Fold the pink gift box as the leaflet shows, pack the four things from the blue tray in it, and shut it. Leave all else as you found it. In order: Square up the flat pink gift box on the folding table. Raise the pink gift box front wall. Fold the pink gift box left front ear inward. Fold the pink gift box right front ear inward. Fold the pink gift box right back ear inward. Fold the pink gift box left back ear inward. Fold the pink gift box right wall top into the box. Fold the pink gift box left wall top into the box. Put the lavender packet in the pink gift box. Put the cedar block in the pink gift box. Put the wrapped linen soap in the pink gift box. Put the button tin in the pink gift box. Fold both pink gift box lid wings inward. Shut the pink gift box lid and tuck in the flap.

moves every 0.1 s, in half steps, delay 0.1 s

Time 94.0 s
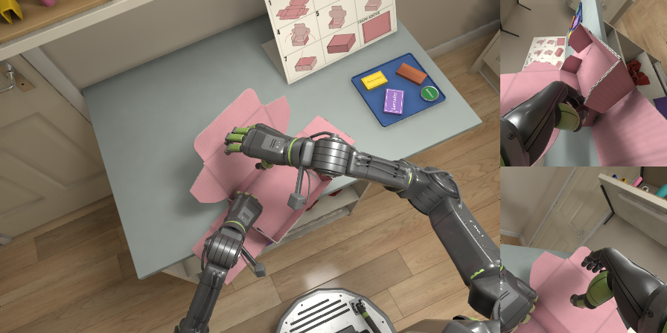C567 R482690333456588518419452534064t515507624i521586626m504587625r488587622l473586610e587703316 L477744318471590534434507425000t516453619i522441625m503444623r487446621l472444609e444724220

hold
hold
R533520520498502492500t500493500i500507500m500506500r500506500l499507498
R564540541495502486500t500482499i500518499m500518500r500518500l499517493
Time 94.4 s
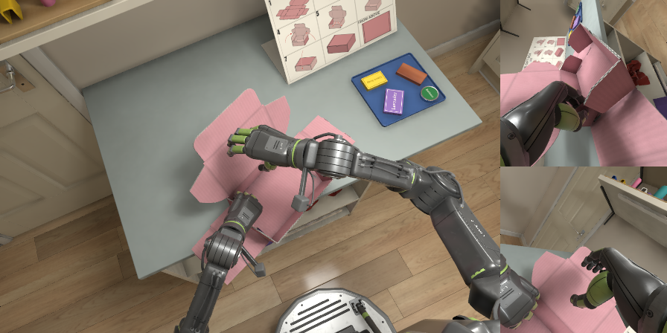C567 R485692334458589518418455534067t515506625i521588626m504588625r487588622l473588610e589703317 L476744318472590534434508425000t516453619i522441625m503444623r487446621l472444609e444724220

R580548550493504484500t501482498i500518498m500518500r501515500
R580548548495504484500r501509499l500510495e566496503
R576548548495504484500r500505500l500504498
R574548548493504484500i500501500
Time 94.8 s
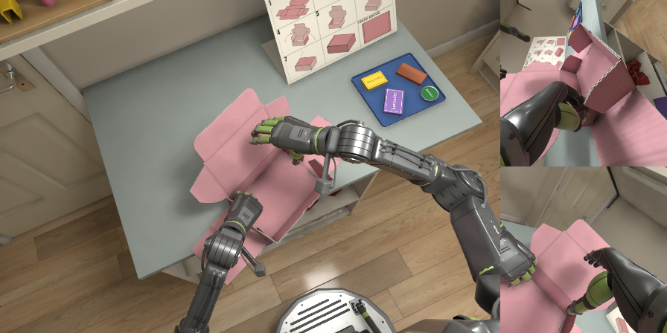C567 R502703345470594515414466538096t515488623i521606624m504606625r488605622l472604603e603703317 L477744318471590534434507425000t516453619i522441625m503444623r487446621l472444609e444725220

R576548548493504482500
R576548548495504482500
R574548550495504482500
R568550551495504482500
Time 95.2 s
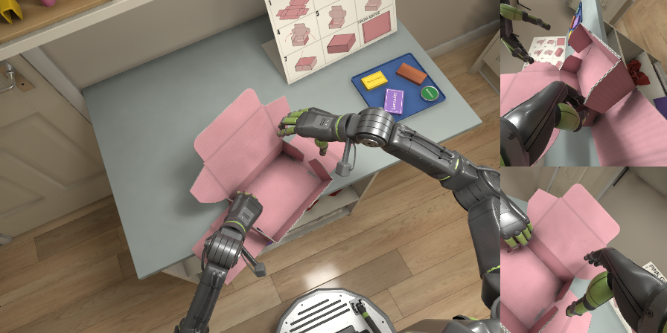C567 R517712354481597512412478542096t516488623i521606624m504606625r487607622l472604602e611702316 L477744318471590534434507425000t516453619i522441625m503444623r487446621l472444609e444725220

R557550557493506480500
R547550564493506480500
R531550574493506478500
R518550579491506476500
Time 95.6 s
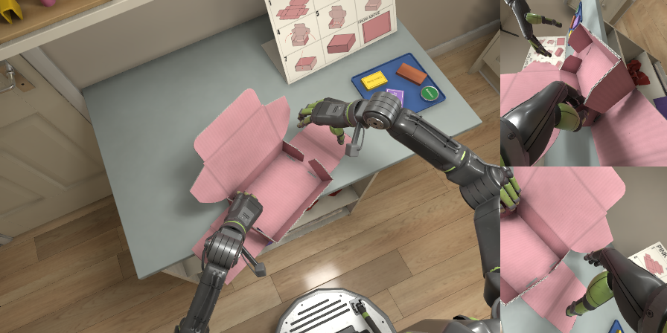C567 R530725370498600506412496547096t516488623i521606624m504606625r487607622l472604602e612700317 L477744318471590534434507425000t516453619i522441625m503444623r487446621l472444609e444725220

R506548578491506476500
R500550576493504478500
R499568554497504484500
R499580528500502490500
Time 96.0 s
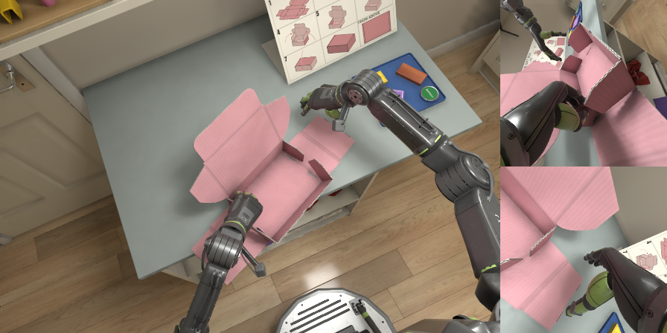C567 R531738385514599500414512549096t516488623i521606624m504606625r487607622l472604602e597696320 L477744318472590534434507425000t516453619i522441625m503444623r487446621l472444609e444725220

R500568508
R500540500
R502524498 L498522494
R504518494 L498518494
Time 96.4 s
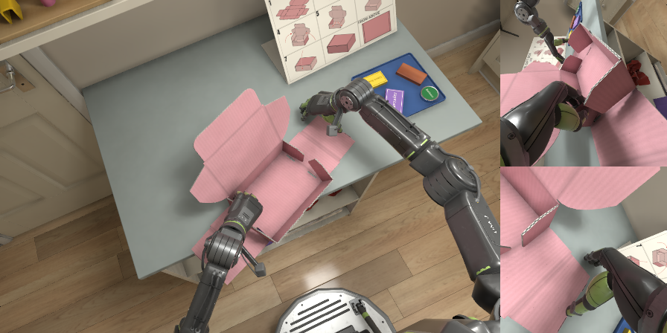C567 R532749386516599500414514550096t516488623i521606624m504606625r487607622l472604602e595699319 L477744318471590534434507425000t516453619i522441625m503444623r487446621l472444609e444724220

R511512488 L500514494
R519510483 L500512496
R525508477496502498500m502498501 L500510498
R531508473496504498500m502495502 L500510500
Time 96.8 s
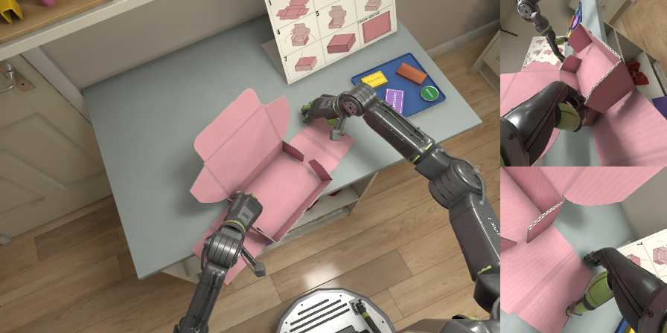C567 R534749384514599502414512550096t516488623i521606624m503611624r487607622l472604602e601702318 L476743318472590533434507425000t517453620i523441625m503444623r487446621l472444609e444724220

R542508464496506496500m502493502 L502510502496502500500
R550506456496506496500m501492502e565508485 L502510504
R554506448496506496500i500498501m501491502 L502510506498504502500
R555508444496508496500i500497501m501492502 L502510506498504502500
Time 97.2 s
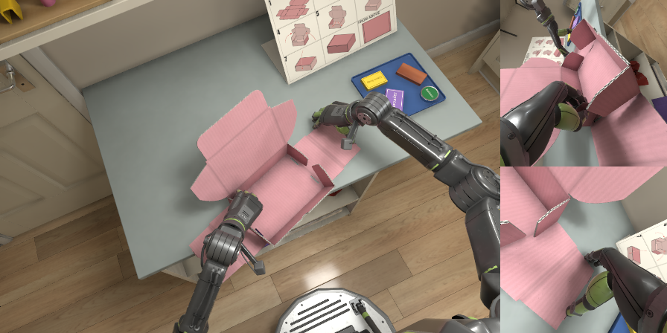C567 R543749376514599501416511554096t516488623i521609623m504608625r487607622l472604602e614704314 L477743319472590533433506426000t517453620i523441625m503444623r487447621l472444609e444724221

R551508440496508496500 L500508506496504500500
R549508440496508496500i500496501 L500508506
R543508442496508496500 L500508506498502500500
R537508446496506496500 L500508506498502502500
